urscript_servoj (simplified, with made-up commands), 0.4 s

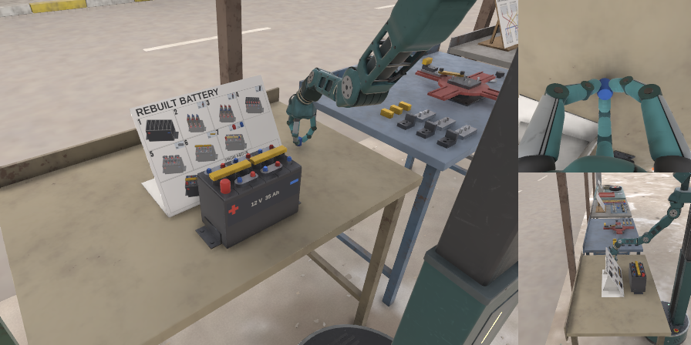R joints 19 31 48 22 -44 146, 584 -147 37, 0 0 -100, -100 -7 0, 15, tips 0 -15 151, 13 8 152, -15 9 151. Torso joints 828. Base. Camera -263 576 664, 68 -45 -57, -55 -84 1
servoj([0.3391, 0.5461, 0.8452, 0.3817, -0.7678, 2.5407])
rq_move(229)
set_thumb([0.000, -0.015, 0.151])
set_index([0.013, 0.008, 0.152])
set_middle([-0.015, 0.009, 0.151])
set_torso([0.828])
set_base([0.000, 0.000, 0.0000])

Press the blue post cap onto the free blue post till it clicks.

servoj([0.3173, 0.3840, 1.3586, 0.3518, -1.1302, 2.5796])
rq_move(200)
set_thumb([0.000, 0.017, 0.128])
set_index([-0.025, -0.014, 0.115])
set_middle([0.023, -0.014, 0.116])
set_base([0.000, 0.000, 0.0001])
